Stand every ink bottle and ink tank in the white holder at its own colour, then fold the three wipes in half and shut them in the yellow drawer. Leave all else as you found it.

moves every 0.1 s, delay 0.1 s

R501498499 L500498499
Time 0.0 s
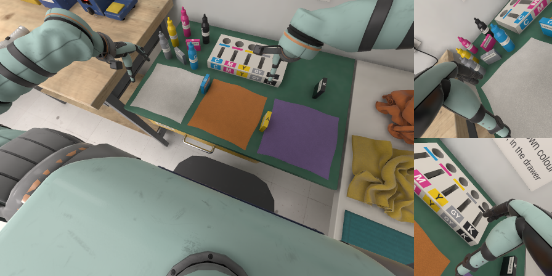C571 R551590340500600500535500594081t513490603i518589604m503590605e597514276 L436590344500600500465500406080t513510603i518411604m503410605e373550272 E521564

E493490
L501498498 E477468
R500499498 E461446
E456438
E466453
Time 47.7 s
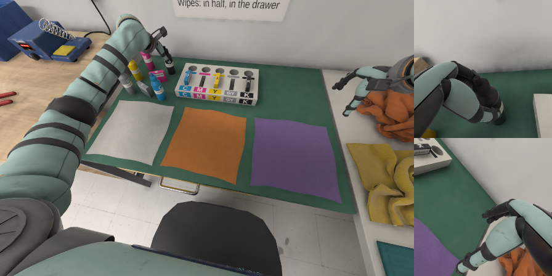C562 R589571315500600500516500599081t513492604i518586605m503586606e628512232 L453588395539591517540500408032t512486605i518441606m503441605e412563299 E510548

Lt500495499i500504499m500501499
Lt500485498i500509498m500502499
Lt501483497i499510498
Lm500503499
Li499510498m500505498
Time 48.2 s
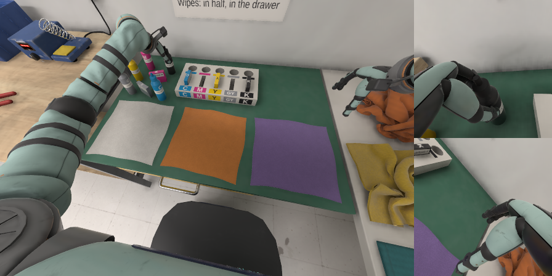C562 R589571315500600500516500599081t513492604i518586605m503586606e628512232 L453588395539591517540500408029t512484605i518442605m503442605e412563299 E510548

hold
hold
L500489499
L501479498
L507471496t501485497i500511497
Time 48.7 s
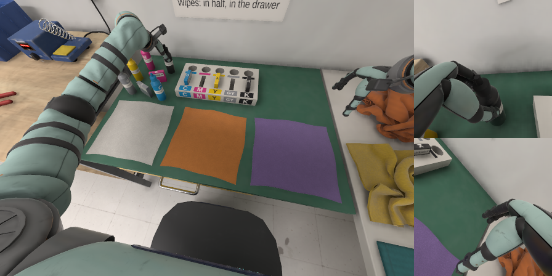C562 R589571315500600500516500599081t513492604i518586605m503586606e628512232 L453585395539591517540500408029t512484604i517442606m503442605e413563299 E510548

L514469493t501484497m501505499
L523475490t501482495i500513496m501506498
L531483488t502480495
L535491489500501500500i499513496
L536496489500502500500
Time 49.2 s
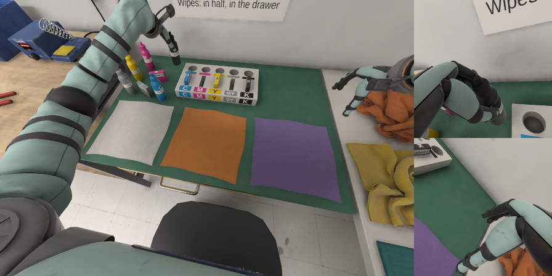C562 R589571315500600500516500599081t513492604i518586605m503586606e628512232 L465574391539591517540500408028t512484604i518443605m504442605e416558302 E510548

L536497489500503500500
L535497490500504500500
L536498490500505500500
L536498491500506499500
L536498491500507499500
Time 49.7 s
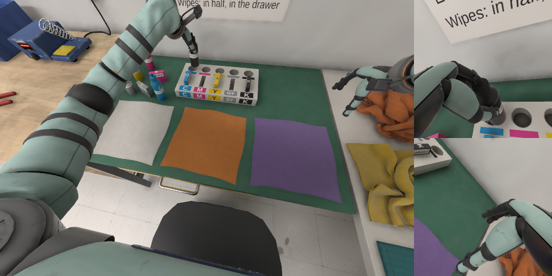C562 R589571315500600500516500599081t513492604i518586605m503586606e628512232 L485573386540591514533500406028t512484604i518443605m504442605e426559305 E510548

L536498491501507500500
L536497491501506500500
L536498491500506500500e522495503
L535498491500506500500
L535498491501505500500
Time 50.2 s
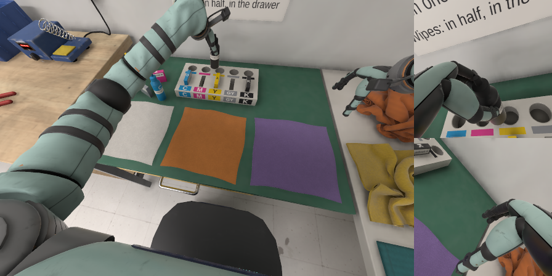C562 R589571315500600500516500599081t513492604i518586605m503586606e628512232 L506573382541591509521501402028t512484604i518443605m504442605e437558307 E510548

L536498491501504499500
L536497492500504499500
L535498492500503500500t504481495
L535499492
L534503494
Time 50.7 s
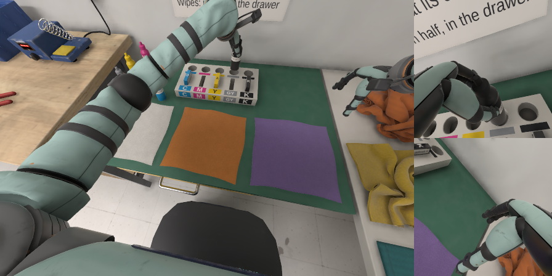C562 R589571315500600500516500599081t513492604i518586605m503586606e628512232 L526573378541591507514501401028t512484604i518443605m504442605e452555308 E510548

L532507496
R499498499 L524507497
L515505498
L506502499
hold
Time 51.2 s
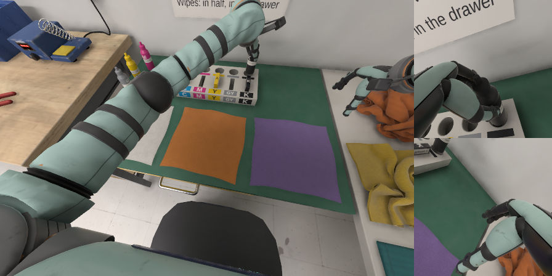C562 R589571315500600500516500599081t513492604i518586605m503586606e628512232 L540577377541591507514501401028t513484604i518443605m504442605e467552305 E510548

L498498498
hold
Lt501481496
L497500499500501499500
L495502498501501498500
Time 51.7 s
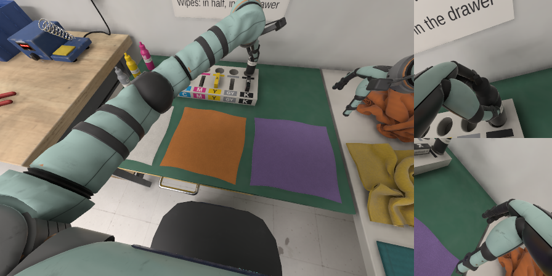C562 R589571315500600500516500599081t513492604i518586605m503586606e628512232 L540577377542591507514501401028t513484604i518443605m504442605e467553305 E510548

L495502498
L496502499
L498503499
L499504498
L499503498
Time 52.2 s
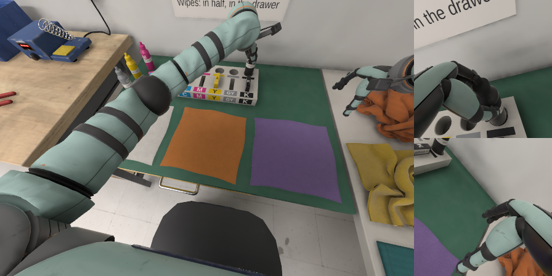C562 R589571315500600500516500599081t513492604i518586605m503586606e628512232 L539580377543590508513502401028t513484604i518443605m504442605e465555305 E510548

L499503498
L498504499
L498503499
L499503498
L499503498
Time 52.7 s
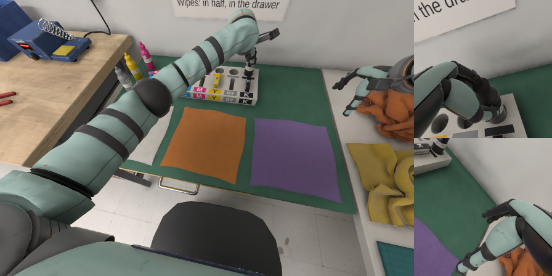C562 R589571315500600500516500599081t513492604i518586605m503586606e628512232 L539583377543590508513502401028t513484604i518443605m504442605e465557305 E510548

L498503499
L498503499
L498503498
L498503498
L499502499
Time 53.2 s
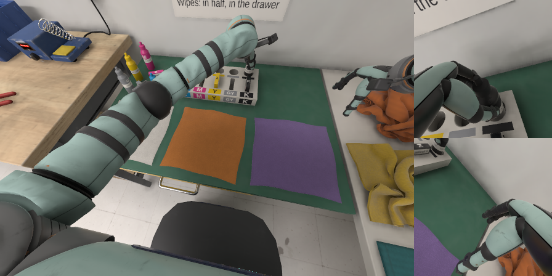C562 R589571315500600500516500599081t513492604i518586605m503586606e628512232 L539586377543590508513502401028t513484604i518443605m504442605e465558304 E510548

L499500498
hold
hold
L498498499
hold
hold
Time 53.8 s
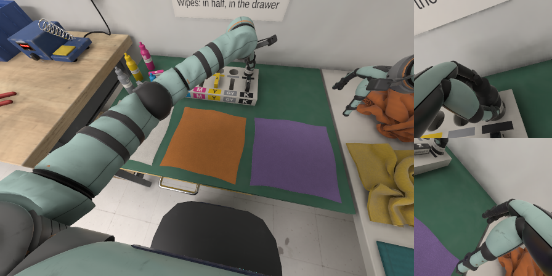C562 R589571315500600500516500599081t513492604i518586605m503586606e628512232 L539586377543590508513502401028t513484604i518443605m504442605e465558304 E510548

hold
Lt501484497i499512497m500505499
Lt500493499i500505499m500502500
Lt500501500i500499500m500499500
L499499498t500501500i500499500
Lt500502500i500498500m500498500
Lt500502500i500498500m500498500
Lt500504500i500496500m500495500
Lt500508500i500488500m500489500
Lt500512500i499484500m500485500
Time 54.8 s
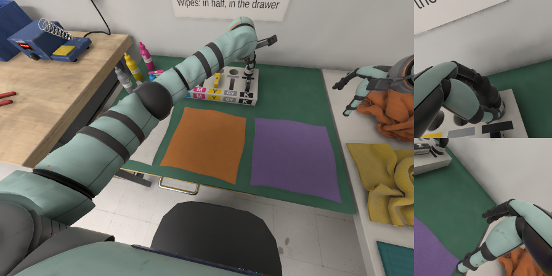C562 R589571315500600500516500599081t513492604i518586605m503586606e628512232 L539587377543590508513502401036t513487605i518439606m504439605e465558304 E510548

Lt500509500
Li500494500
hold
hold
hold
hold
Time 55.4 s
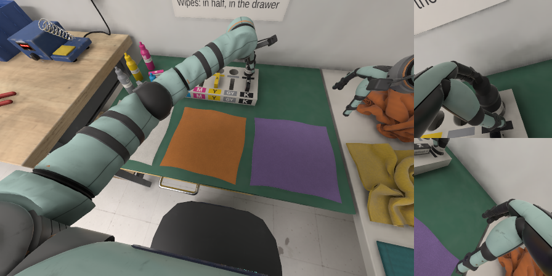C562 R589571315500600500516500599081t513492604i518586605m503586606e628512232 L539586377543590508513502401061t513498605i518424606m504424605e465559304 E510548

hold
L499497499
L499489499
L498479498
L493469497
L488462496
L478466494
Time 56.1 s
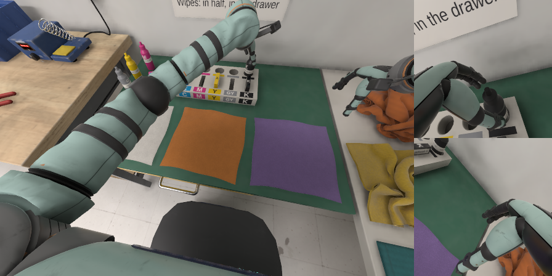C562 R589571315500600500516500599081t513492604i518586605m503586605e628512232 L538576377543590508513502401061t513498605i518424606m504424605e464556305 E510548

L467475492
L460484492499499501500
L457489493499498502500e466504504
L457492493499498503500e466502502
L457494493498498504500
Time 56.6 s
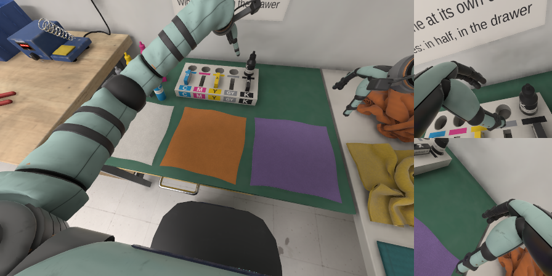C562 R589571315500600500516500599081t513492604i518586605m503586606e628512231 L519566373541591508515502401061t513498605i518424606m504424605e448556308 E510548

L456494494498497504500
L456494494498497505500
L456496494498497506500
L456496495498496505500
L456497495498496505500
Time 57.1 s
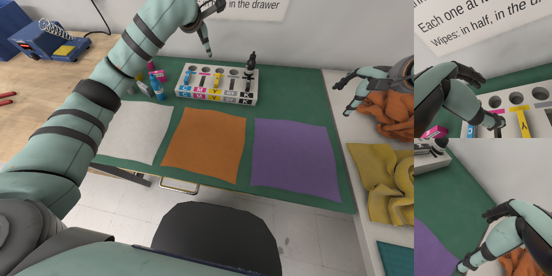C562 R589571315500600500516500599081t513492604i518586605m503586606e628512232 L495564370533594508521501402061t513498605i518424606m504424605e431557307 E510548

L456497495498496506500
L456497495498496506500
L457497495498496506500
L457497496498496506500
L457498496497495506500
